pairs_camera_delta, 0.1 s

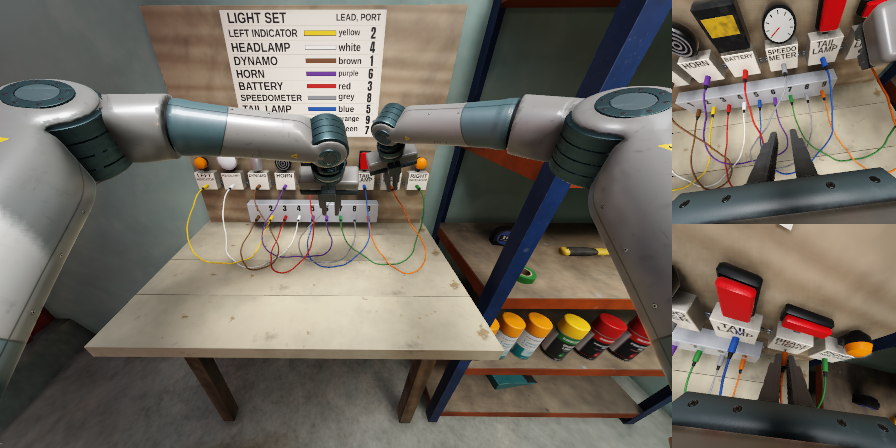R 183 -124 738, 23 39 89, 96 -23 -15, 10. L -15 -39 628, 0 41 91, 100 1 -1, 23. Base. Camera 447, 0 -86 -51

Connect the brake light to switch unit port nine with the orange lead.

R: position x=+0 y=-2 z=+3 rotation rx=+0.3 ry=-0.1 rz=-0.1 grip=-10 | L: position x=+0 y=+0 z=+0 rotation rx=-0.1 ry=+0.0 rz=-0.1 | base forward=+0 left=+0 turn_left=+0.0
